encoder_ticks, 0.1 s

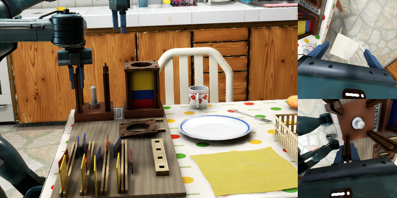R joints 89 8 -94 106 -92 87 5, 341 44 139, 0 -1 -100, 100 4 0, 19. L joints 111 60 -99 87 -80 99 -138, 487 371 278, 1 0 -100, -26 97 0, 110. Torso joints 347. Base. Camera 515 -1469 532, 4 96 -29, 100 -5 -3
3063,2141,980,3249,1003,3037,2105,19,3313,2727,920,3033,1136,3179,478,110,347,0,0,2048

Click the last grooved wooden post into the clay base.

3063,2141,979,3250,1002,3036,2100,30,3313,2727,920,3033,1136,3179,478,110,347,0,0,2048
